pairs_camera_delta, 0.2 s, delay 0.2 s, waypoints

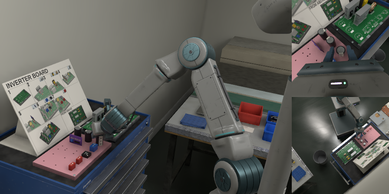R -187 152 1374, -39 36 85, 89 -9 45, 41. Camera 723, 9 -92 -38

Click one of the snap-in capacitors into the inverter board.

position x=+0 y=+10 z=+5 rotation rx=+0.0 ry=+0.1 rz=+0.1
